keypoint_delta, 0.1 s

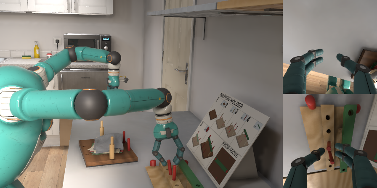R 116 485 1070, 17 98 -6, 97 -16 19, 25, tips 0 -22 145, 12 21 146, -12 21 147. L -137 415 1629, -1 100 0, 44 1 -90, 34, tips 0 26 146, 12 -25 147, -12 -25 146. Base. Camera 559, 1 22 98, 100 -3 0

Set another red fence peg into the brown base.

R498500504498501493507499495t500500500i500500500m500500500 L500500500502500496498500504t500500500i500500500m500500500
